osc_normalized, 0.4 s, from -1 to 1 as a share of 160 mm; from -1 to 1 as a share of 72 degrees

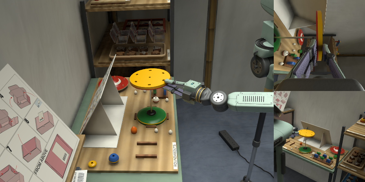R 697 36 242, 69 -72 0, 0 0 100, 15. Base. Camera 935 1151 916, -7 -85 -53, -99 12 -6

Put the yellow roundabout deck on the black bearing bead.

[0.001, -0.003, -0.077, 0.000, 0.000, 0.000, 0.87, 0.000, 0.000, 0.000]
